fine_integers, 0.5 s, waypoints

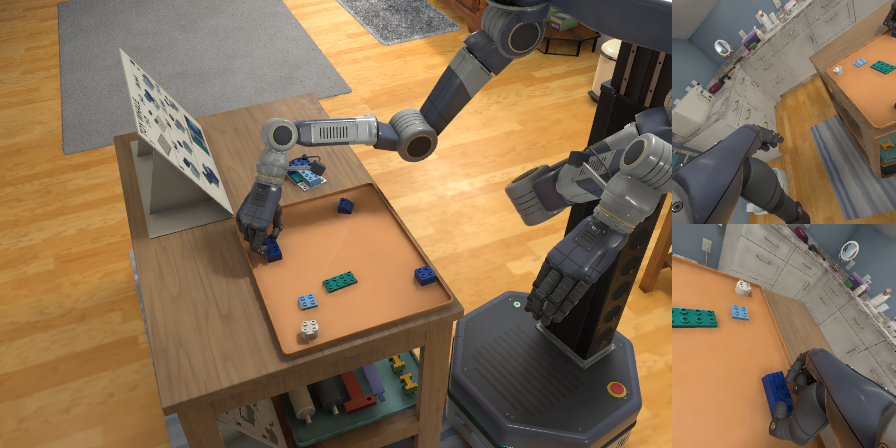R 644 -284 20, 0 0 -100, 84 53 0, 16, tips 17 25 106, 17 67 107, 6 44 74, -10 40 66, -21 39 59. L 382 238 180, 0 0 -100, -100 0 0, 96, tips 15 12 123, 21 -106 124, 4 -106 125, -13 -107 122, -28 -104 102. Camera 1009 638 920, -38 -65 -65, -84 53 -5
64435,-28370,2049,15144,27508,27,1561,1667,2460,10631,1728,6685,10737,621,4358,7377,-982,4009,6584,-2144,3931,5933,38160,23830,18015,22194,-22213,29,9600,1507,1200,12309,2111,-10567,12423,401,-10620,12530,-1254,-10690,12154,-2814,-10437,10222

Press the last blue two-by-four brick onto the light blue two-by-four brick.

64453,-28378,2304,15146,27512,23,35,1796,3124,10426,1826,6024,10525,624,4366,6765,-977,4003,6060,-2065,3985,5523,38173,23834,18010,22189,-22209,36,9600,1502,1199,12308,2112,-10567,12423,401,-10620,12530,-1256,-10690,12154,-2816,-10436,10223
